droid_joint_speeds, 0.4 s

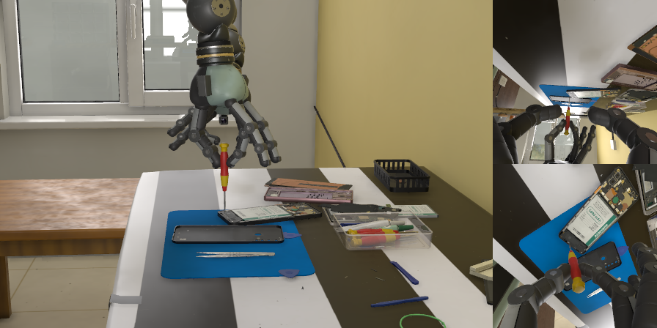R joints 92 -14 -116 103 -72 -5 -130, 337 71 805, 8 -12 -99, 90 -41 12, 6, tips 0 -12 144, 23 78 145, 0 11 146, -23 78 145. L joints 74 81 -117 111 -30 24 -64, 348 270 788, 0 -71 -71, 100 0 0, 29, tips 0 24 129, 23 -102 129, 0 -23 131, -23 -103 129. Torso joints 729. Base. Camera 321 -1054 1051, 4 97 -22, 100 -4 0

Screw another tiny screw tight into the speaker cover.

[0.15, -0.05, -0.12, 0.17, 0.19, -0.14, -1.01, 1.00, 0.000, 0.000, 0.000, 0.000, 0.000, 0.000, 0.000, 0.000, 0.000, 0.000, 0.000, 0.000, 0.00, 0.00, 0.00, 0.00, 0.00, 0.00, 0.00, 0.77, 0.000, 0.000, 0.000, 0.000, 0.000, 0.000, 0.000, 0.000, 0.000, 0.000, 0.000, 0.000, 0.000, 0.000, 0.000, 0.000]
